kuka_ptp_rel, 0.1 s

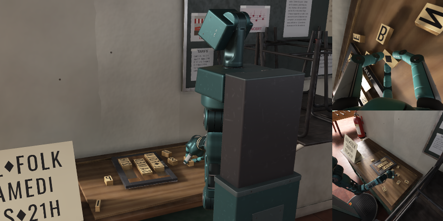R joints 31 6 117 39 -54 147, 540 -161 53, 61 0 -79, -79 -1 -61, 26, tips 0 -19 151, 20 11 152, -19 11 153. Torso joints 541. Base. Camera -847 669 765, 86 -43 -28, -45 -89 1

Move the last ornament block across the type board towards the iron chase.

PTP_REL {A1 -0.02, A2 -0.25, A3 -0.36, A4 0.27, A5 0.48, A6 -0.47}
GRIP(11.0)
